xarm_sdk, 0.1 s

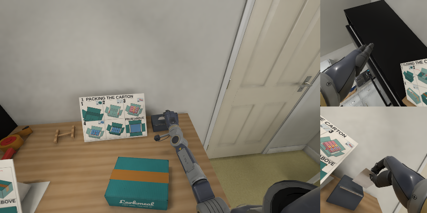R 729 -288 177, 80 -14 -59, 58 -10 81, 0, tips 15 44 122, 22 53 124, 6 53 123, -10 43 56, -22 42 51. L 335 565 382, 61 61 -50, -36 -36 -86, 29, tips 55 -104 74, 27 -143 97, 5 -153 102, -18 -145 97, -40 -123 85. Base. Head -20 36. Camera 120 -25 736, 76 -28 -58, -34 -94 0
right.set_servo_cartesian([729.4, -287.8, 176.7, 126.0, 0.0, 80.3])
right.set_gripper_position(0)
right.move_thumb(15.5, 44.1, 121.7)
right.move_index(22.2, 53.2, 124.4)
right.move_middle(6.4, 53.0, 123.3)
right.move_ring(-10.0, 43.1, 55.8)
right.move_little(-22.0, 42.0, 51.0)
left.set_servo_cartesian([335.1, 565.0, 382.2, -120.3, 0.0, -45.1])
left.set_gripper_position(255)
left.move_thumb(55.2, -104.3, 74.0)
left.move_index(27.0, -143.2, 96.5)
left.move_middle(4.6, -153.2, 101.6)
left.move_ring(-18.0, -144.9, 97.2)
left.move_little(-39.9, -122.7, 85.3)
base.move(0.0, 0.0, 0.0)
head.move(-20.0, 35.6)

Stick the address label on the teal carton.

right.set_servo_cartesian([726.8, -289.7, 178.0, 125.8, -0.3, 80.3])
right.move_thumb(18.1, 70.7, 107.2)
right.move_index(19.1, 33.8, 114.5)
right.move_middle(4.6, 37.0, 113.5)
right.move_ring(-10.1, 43.3, 55.5)
right.move_little(-21.5, 41.6, 51.0)
left.set_servo_cartesian([332.5, 563.2, 384.5, -120.0, 0.0, -45.0])
left.set_gripper_position(253)
left.move_index(27.1, -143.5, 96.2)
left.move_ring(-18.1, -144.8, 97.1)
base.move(-20.9, -11.3, -4.0)
head.move(-19.9, 35.5)
